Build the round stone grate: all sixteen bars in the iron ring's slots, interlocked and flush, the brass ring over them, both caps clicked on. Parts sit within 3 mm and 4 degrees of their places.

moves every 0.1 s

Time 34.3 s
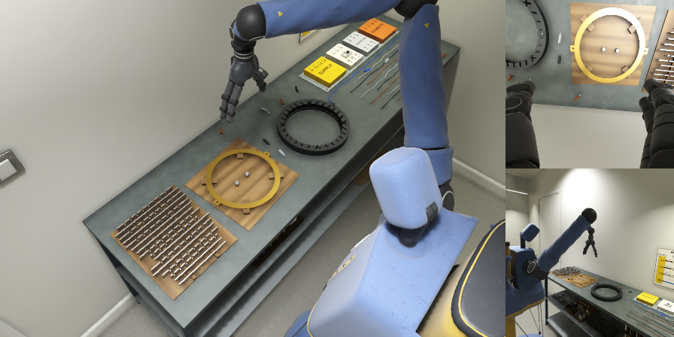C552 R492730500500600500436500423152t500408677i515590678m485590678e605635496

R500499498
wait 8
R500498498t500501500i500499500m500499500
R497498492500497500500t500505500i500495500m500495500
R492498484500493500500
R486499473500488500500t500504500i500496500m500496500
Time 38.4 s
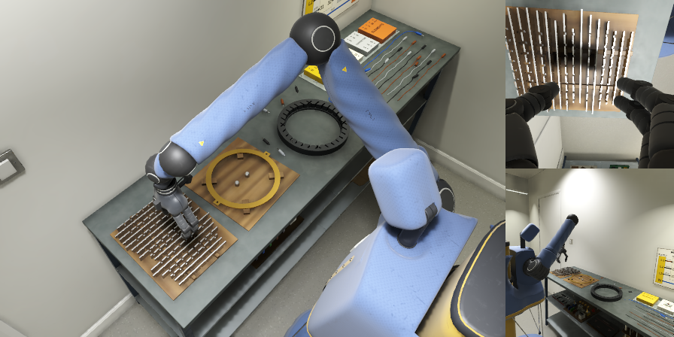C552 R441768406500600500573500432082t500444677i515548678m485548678e537640453

Rt500505500i500494494m500494494
Rt500505500i500495492m500495492
Rt500505500i500496492m500496492
Rt500505499i500496493m500496493
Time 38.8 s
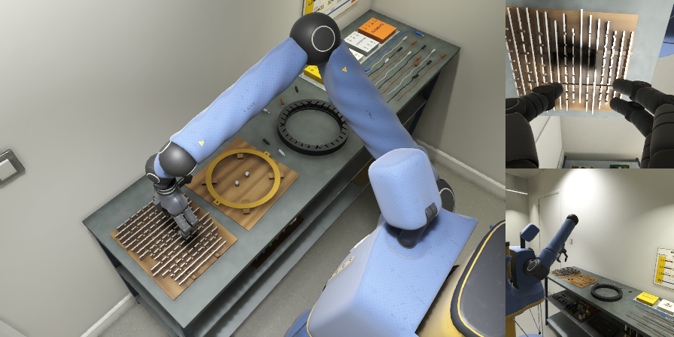C552 R441768406500600500573500432068t500449677i515540670m485540670e537640453

R500498498t500505496i500495492m500495492
Rt500505494i500495493m500495493
Rt500505493i500496495m500495495
Rt500505492i500496497m500496497
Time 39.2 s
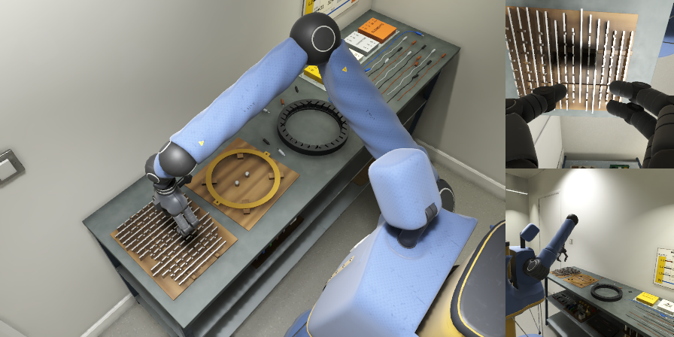C552 R441768406500600500573500432055t500456671i515534661m485534661e537640453

Rt500506491i500496499m500496499
Rt500505492i500495500m500495500
Rt500504493i500495500m500495500
R501496499t500503496i500495500m500495500e499498501
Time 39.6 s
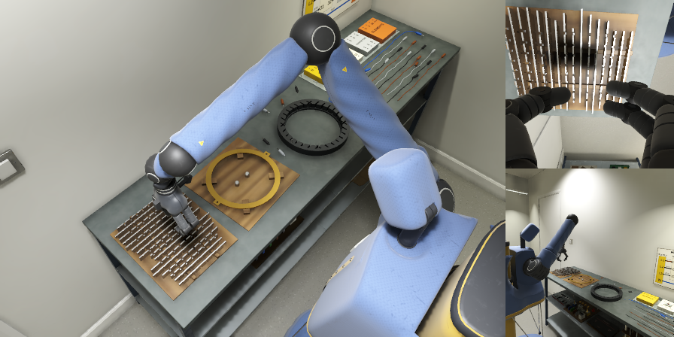C552 R441768406500600500573500432044t500463661i515530660m485529660e537640453

R501491499t500503498i500495500m500495500e499494501
R500486499t500504500i500495500m500495500e498489501
R500483499i500495500m500495500e497485501
R500479499t500504500i500495500m500495500e498481500
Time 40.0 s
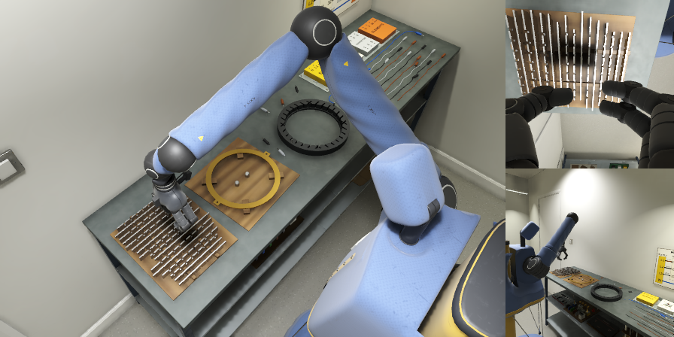C552 R441763406500600500573500432034t500467659i515524660m485524660e537635453

R500475498t500506500i500495500m500495500e499479500
R500472498t500506500i500495500m500495500e500478500
R501473499t500506500i500495500m500495500e500478500
R501475499t500505500i500495500m500495500e499479500
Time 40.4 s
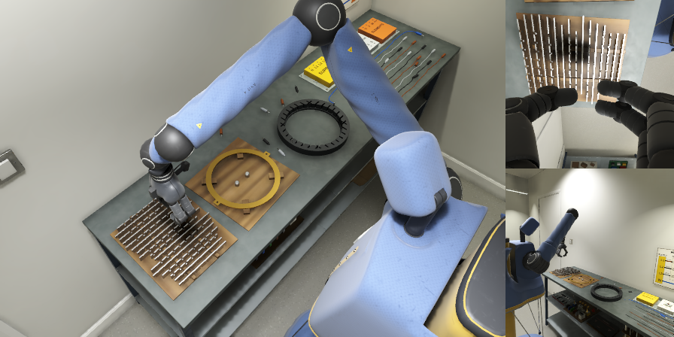C552 R441752406500600500573500432022t500473659i515518660m485518660e538625452

R500477499t500505500i500495500m500495500e498480500
R500478499t500505500i500495500m500496500e498480500
R500479499t500505500i500497500m500497500e498481501
R501478498t500505499e498481501
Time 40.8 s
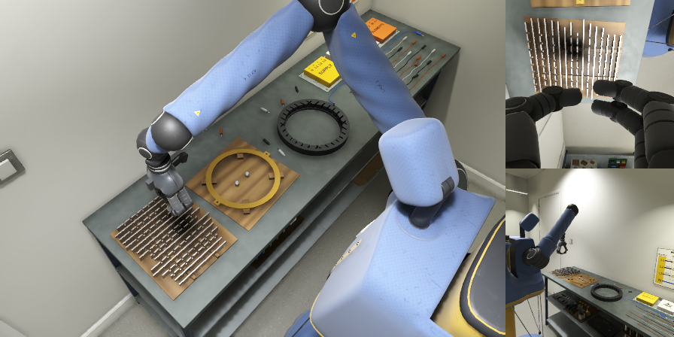C552 R441743406500600500573500432011t500479659i515513660m485513660e538616452

R501478498t500505499e498481500
R500479499t500505500e498481500
R500478499t500501500i500499500m500499500e498481500
R500478499t500502499i500497499m500498499e498481500
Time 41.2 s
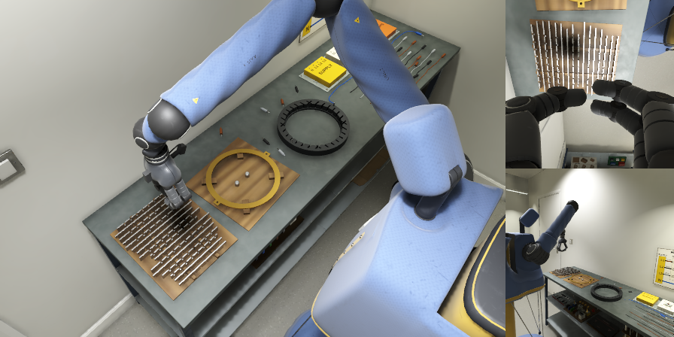C552 R441734406500600500573500432005t500484659i515512660m485512660e538608452

R500478498t500503497i500496498m500496498e498481500
R501479498t500504497e498481501
R501479498t500501501i500502501m500501501e498481501
R500478499t500500502e498481501
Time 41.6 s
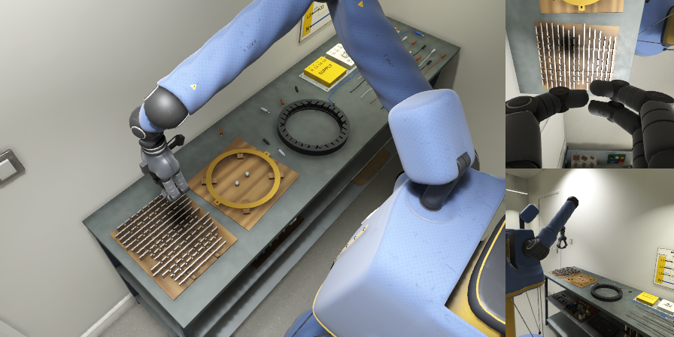C552 R441727406500600500573500432000t500487656i515509659m485509659e538599452

R500478499e498481500
R500479499e498481500
R501479498m500501500e498481500
R500479498e498481501
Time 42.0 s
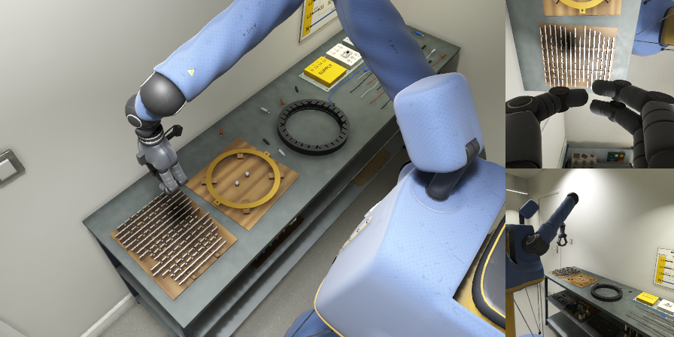C552 R441717406500600500573500432003t500486658i515512660m485511660e538590452

R500479498e498481501
R500479499e498481501
R501477499e498480500
R501477499e498480501
